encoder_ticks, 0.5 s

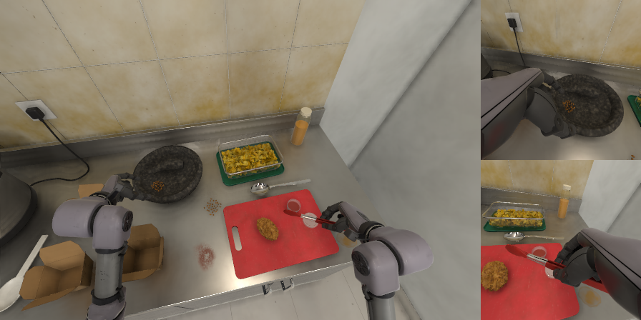R joints 2 15 133 20 -89 38, 466 -263 122, 12 40 -91, 96 -28 1, 6, tips 14 35 124, 21 57 125, 5 56 125, -12 43 56, -28 40 51. L joints 14 14 119 6 -85 61, 560 321 163, 40 -41 -82, -71 -70 0, 46, tips 15 -5 124, 24 -87 126, 5 -44 74, -11 -40 66, -27 -38 59. Torso joints 460. Base. Head 0 52. Camera 236 0 717, 62 0 -78, 0 -100 0
2074,2219,3557,2276,1031,2479,6,14,35,124,21,57,125,5,56,125,-12,43,56,-28,40,51,2213,2204,3405,2116,1083,2747,46,15,-5,124,24,-87,126,5,-44,74,-11,-40,66,-27,-38,59,460,0,0,2048,2048,2634

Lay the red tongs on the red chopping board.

2062,2138,3616,2388,939,2287,0,16,49,119,21,50,123,5,49,121,-12,43,56,-27,40,51,2213,2203,3405,2115,1083,2747,46,15,-5,124,24,-88,126,5,-44,74,-11,-40,66,-27,-38,59,460,0,0,2048,2048,2635
